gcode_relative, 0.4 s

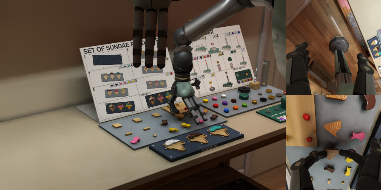R 327 -596 29, -5 3 -100, -74 67 6, 28, tips 0 -24 129, 23 95 135, 0 21 131, -23 96 135. L 449 185 507, 0 0 -100, 0 -100 0, 126, tips 0 76 145, 23 -74 147, 0 -74 147, -23 -74 147. Base. Camera 434 1120 765, 3 -93 -36, -100 -4 4

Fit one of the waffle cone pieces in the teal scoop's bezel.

T1 G91 G1 X0.3 Y0.6 Z13.3 A0.0 B0.0 C0.0 S25.2
